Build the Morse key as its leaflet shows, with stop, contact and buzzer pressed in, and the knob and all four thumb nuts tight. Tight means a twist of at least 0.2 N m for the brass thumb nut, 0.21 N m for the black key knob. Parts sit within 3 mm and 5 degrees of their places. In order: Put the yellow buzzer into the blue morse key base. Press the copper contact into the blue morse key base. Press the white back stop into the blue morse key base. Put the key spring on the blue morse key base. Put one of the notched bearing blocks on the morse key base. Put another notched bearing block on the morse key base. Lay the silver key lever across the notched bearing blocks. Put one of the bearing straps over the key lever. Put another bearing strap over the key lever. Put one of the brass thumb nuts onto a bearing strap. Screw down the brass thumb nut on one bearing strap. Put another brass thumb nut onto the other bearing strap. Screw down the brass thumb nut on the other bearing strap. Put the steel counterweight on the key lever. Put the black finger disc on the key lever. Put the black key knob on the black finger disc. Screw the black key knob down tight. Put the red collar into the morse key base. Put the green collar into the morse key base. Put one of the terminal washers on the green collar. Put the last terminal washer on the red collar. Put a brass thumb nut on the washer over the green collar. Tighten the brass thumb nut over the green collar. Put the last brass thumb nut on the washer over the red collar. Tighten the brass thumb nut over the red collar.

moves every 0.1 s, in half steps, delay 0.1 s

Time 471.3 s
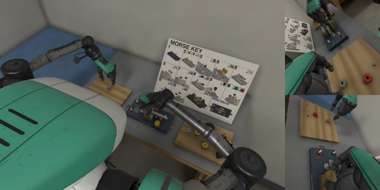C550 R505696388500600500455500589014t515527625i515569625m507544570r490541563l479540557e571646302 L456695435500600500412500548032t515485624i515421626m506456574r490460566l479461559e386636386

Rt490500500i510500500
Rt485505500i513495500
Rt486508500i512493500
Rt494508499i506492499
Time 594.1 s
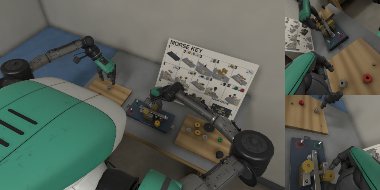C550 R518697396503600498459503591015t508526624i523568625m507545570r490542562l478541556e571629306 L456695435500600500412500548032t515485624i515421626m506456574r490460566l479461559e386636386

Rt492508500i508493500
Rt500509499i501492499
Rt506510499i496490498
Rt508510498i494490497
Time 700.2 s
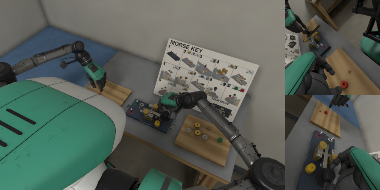C550 R528694383500600503430498572018t509524624i523570625m507545570r490542562l479541556e578635289 L445695423500600500420500561016t516475625i515431625m507456574r490460566l479461559e373634380

Rt492509500i507492500
Rt501510500i498491499
Rt507511499i493489498
Rt509507500
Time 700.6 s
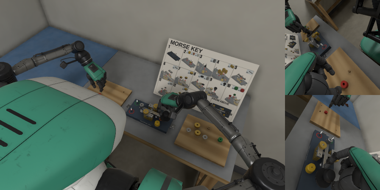C550 R528694383500600503430498572003t499534624i531560625m507545570r490542562l479541556e578635289 L445695423500600500420500561016t516475625i515431625m507456574r490460566l479461559e373634380

Rt509505500i495493498
Rt510505499i495494497
Rt511505499i494494497
Rt512505498i493495497
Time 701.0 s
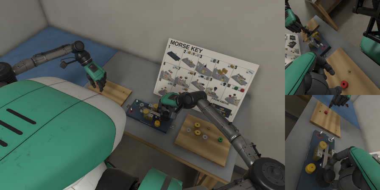C550 R528694383500600503430498572004t501534624i529561625m507545570r490542562l479541556e578635289 L445695423500600500420500561016t516475625i515431625m507456574r490460566l479461559e373634380

Rt514505499i492495498
Rt515506498i492494497
Rt516507498i493493497
Rt514508498i495491498
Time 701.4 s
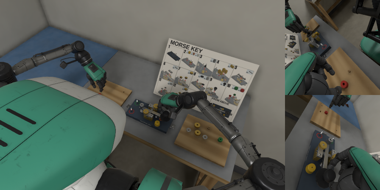C550 R528694384500600503430498572010t505530623i520566625m507545570r490542562l479541556e578635289 L445695423500600500420500560016t516475625i515431625m507456574r490460566l479461559e373634380

Rt511507498
Rt509503499i499495499
Rt509496501i499502500
Rt509493501i499506500
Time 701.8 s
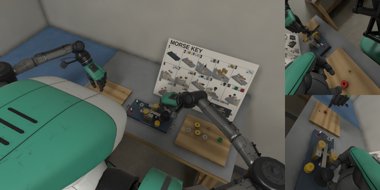C550 R529694384500600503430498572011t510529623i515566625m507545570r490542562l479541556e578635289 L445695423500600500420500561016t516475625i515431625m507456574r490460566l479461559e373634380

Rt506495501
hold
Rt499499500i501501500
hold
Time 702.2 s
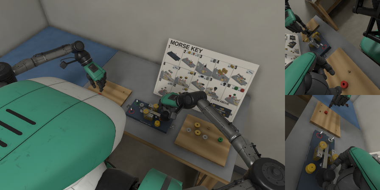C550 R528694383500600503430498572020t517523624i515571626m507545570r490542562l479541556e578635289 L445695423500600500420500561016t516475625i515431625m507456574r490460566l479461559e373634380

Rt500500501i499500500
Rt499500500i499500500m500500502r500500502l500499501
Rl500500502
Rm500500502r500500502l500500502
Rt499500500m500500502r500500502l500500502
R499500498497500499500r500499501l500499501
R499498498496500500500r500499501
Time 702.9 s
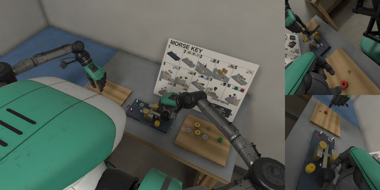C550 R528694383500600502430499572020t515523624i515572626m507545573r490542565l479540559e578635289 L445695423500600500420500561016t516475625i515431625m507456574r490460566l479461559e373634380

R499498498496500500500m500499501l500499501
Rr500499501
hold
Rm500500501
hold
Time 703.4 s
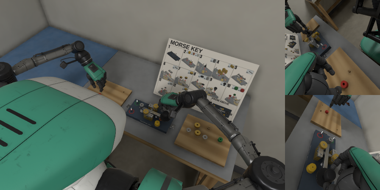C550 R528694383500600500430500572020t515523624i515572626m507544574r490540566l478539560e578635290 L445695423500600500420500561016t516475625i515431625m507456574r490460566l479461559e373634380

Ri501498500
Rt500506500i501493500
Rt500512500i501488500
Rt500512500
Rt500508498i501490497m499500499l501500499
Rt502523491i504475490m500500497r500500497l501500497
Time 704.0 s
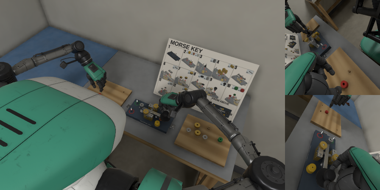C550 R528693383500600500430500572013t515527626i515567627m507544574r490540566l478539560e578635290 L445695423500600500420500561016t516475625i515431625m507456574r490460566l479461559e373634380

Rt504537482i507462480
Rt505539481i508461479m500500497r500500497l501500497
Rt505541481i508459479m500500497r500500497l501500497
Ri508460479m500500497
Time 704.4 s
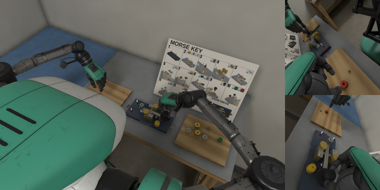C550 R528694383500600500430500572011t515528624i515566625m507544570r490540562l480539556e578635290 L445695423500600500420500561016t516475625i515431625m507456574r490460566l479461559e373634380

Rm500500497r500500497l500500498
Rm500500497r500501497l500500498
R499498498498502501500
R499498498500508500500m500500497r500501498l500501498
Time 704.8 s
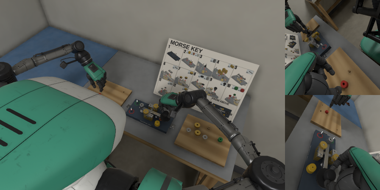C550 R528694383500600500431500572011t515528624i515566625m507544567r490541559l479539553e578635290 L445695423500600500420500561016t516475625i515431625m507456574r490460566l479461559e373634380

R499500498500512500500
R501500497500514500500m500500497r500501498
R502500499500514500500
R502498499500514500500m500501498r500501499l500501499
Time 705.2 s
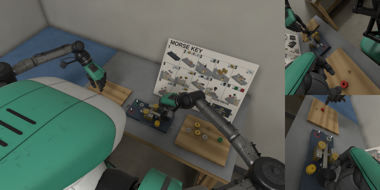C550 R528694383500600500438500579011t513528624i515566625m507544563r490542557l479540552e578634289 L445695423500600500420500561016t516475625i515431625m507456574r490460566l479461559e373634380

R502498499500514500500
R503500501500514500500
R503500501500514500500
R503498501500516500500t511540480r499501499l500501500
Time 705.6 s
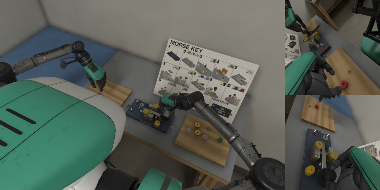C550 R528694383500600500446500584011t510529624i515566625m507545562r490542556l478541551e578634288 L445695423500600500420500561016t516475625i515431625m507456574r490460566l479461559e373634380

R503498501502516499500
R503498501502514499500
R503498501499512498500
R503500501499508498500
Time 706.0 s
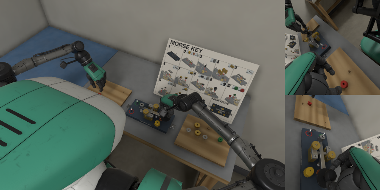C550 R528694383500600500455500589011t510529624i516566626m507545562r490543556l478542551e579634288 L445695423500600500420500561016t516475625i515431625m507456574r490460566l479461559e373634380

R502500499500506500500
R502500499500506500500t513540480
R502498499500506500500
R502498499500506500500
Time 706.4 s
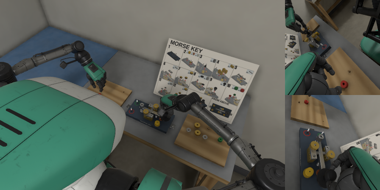C550 R528694383500600500458500591011t510529624i516566626m507545562r490543556l478542551e579634288 L445695423500600500420500561016t516475625i515431625m507456574r490460566l479461559e373634380

R502500499499506498500t514540480
R502500499499506498500e501492502
R502498499500506500500
R502498499500506500500t515540480i507460480
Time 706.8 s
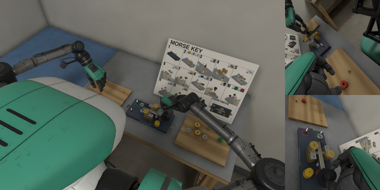C550 R528694383500600500462500592011t510529624i516566626m507545562r490543556l478542551e579633288 L445695423500600500420500561016t516475625i515431625m507456574r490460566l479461559e373635380

R502498499500506500500
R502500499499506498500
R502500499499506498500
R502498499500506500500
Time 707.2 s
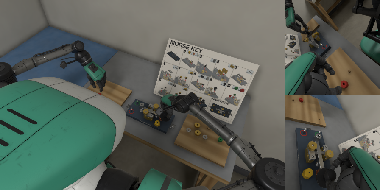C550 R528694383500600500465500594011t511529624i516566626m507545562r490543556l478542551e579633288 L445695423500600500420500561016t516475625i515431625m507456574r490460566l479461559e373635380

R502500499500506500500
R502500499500506500500t515541480
R502498499500506500500
R502498499500506500500
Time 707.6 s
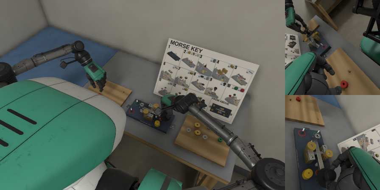C550 R528694383500600500468500595011t512529624i516566626m507545562r490543556l478542551e579633288 L445695423500600500420500561016t516475625i515431625m507456574r490460566l479461559e373635380

R502500499499506498500
R502500499499508498500
R502498499500508500500t515541479i507461480
hold
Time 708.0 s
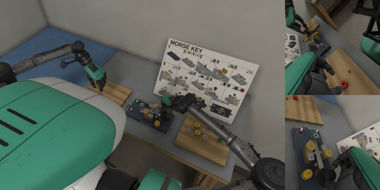C550 R528694383500600500472500596011t512529624i516566626m507545562r490543556l478542551e579633288 L445695423500600500420500561016t516475625i515431625m507456574r490460566l479461559e373635380

R502500499500500500500
hold
Rt516541479
hold
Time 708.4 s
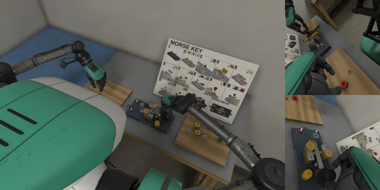C550 R528694383500600500471500596011t513529624i516566626m507545562r490543556l478542551e579633288 L445695423500600500420500561016t516475625i515431625m507456574r490460566l479461559e373635380

hold
Rt514540480i507462481
Rt507520494i502481494
Rt499500500i500500501
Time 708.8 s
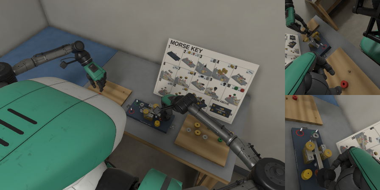C550 R528694383500600500471500596012t514528624i516566626m507545562r490543556l478542551e579633288 L445695423500600500420500561016t516475625i515431625m507456574r490460566l479461559e373635380

Rt500499500i500501500
Rt500499500i500501500
R500500500t501498500i500501499
Rt501497499i501502499
Rt501492499i500507499m500499505r500499502l500500502
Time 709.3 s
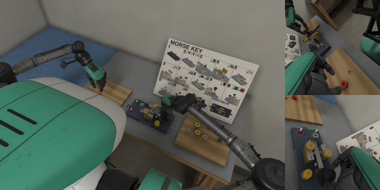C550 R528694383500600500471500596016t514526624i516570626m507545562r490543556l478542551e579633288 L445695423500600500420500561016t516475625i515431625m507456574r490460566l479461559e373635380

Rt501493500m500499506r500498506l501498505
Rt501496501i499503500m500500506r500499504l501498506
Ri499499500m500500506r500499502l500499503
Rt500501500m499500505r501498504l500500502
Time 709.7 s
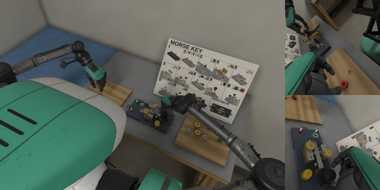C550 R528694383500600500472500596026t515519624i515575625m507544569r490541561l479540556e579633288 L445695423500600500420500561016t516475625i515431625m507456574r490460566l479461559e373635380

Rm499499504l500500502
R499496498r500499503
R499490498r500501502l501499502
R500480500m500500501
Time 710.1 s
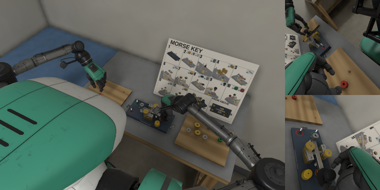C550 R528693383500600500472500596024t515520624i515574625m506543574r490539564l478540558e579633288 L445695423500600500420500561016t516475625i515431625m507456574r490460566l479461559e373635380

R500470500
R507464496500496500500
R521462489500492500500
R544472480500486500500 L500500500500498500500
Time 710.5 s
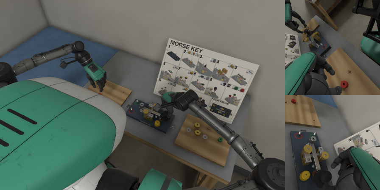C550 R529687383500600500470500595023t515520624i515574625m506543574r491540566l479539559e580630285 L445695423500600500420500561016t516475625i515431625m507456574r490460566l479461559e373635380

R563490470500480500500 L502500499500496500500
R578502464500476500500 L501504497500492500500
R583504464498474501500 L499508498500486500500
R583506464498472501500 L500510500500480500500
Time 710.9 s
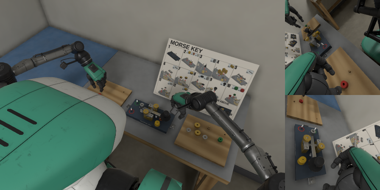C550 R544685376500600501456500590023t515520624i515574625m506543574r491540566l479539559e581631274 L445696423500600500418500557016t516475625i515431625m507456574r490460566l479461559e371635379

R583508464500472500500e502502465 L501514502500476500500
R583508464500472500500 L498516501500472500500
R583506464500472500500 L499516498500470500500
R583506464499472498500 L499514498502468499500
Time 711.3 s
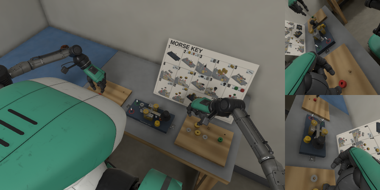C550 R562686369500600500438499579023t515520624i515574625m506543574r491540566l479539559e582632267 L445699423500600500408500540016t516475625i515431625m507456574r490460566l479461559e367636376

R580506463499472498500 L499516498502468499500
R576508465500472500500 L498518501500470500500
R572514470500474500500 L498518501500470500500
R559528474499478498500e499504516 L500516500500476500500
